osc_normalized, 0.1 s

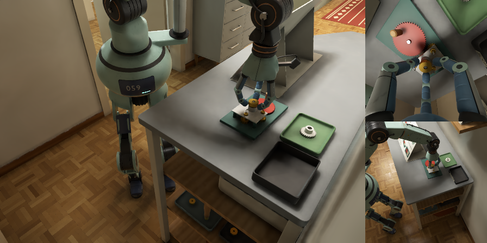R 413 325 72, -1 1 -100, 79 -61 -1, 33, tips 0 -24 147, 21 12 146, -21 12 147. Base. Camera 958 10 510, -74 14 -65, 20 98 -1

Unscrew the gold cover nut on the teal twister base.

[0.000, 0.000, 0.000, 0.000, -0.002, -0.356, 0.54, 0.000, 0.000, 0.000, 0.000, 0.000, 0.000, 0.000, 0.000, 0.000, 0.000, 0.000, 0.000]
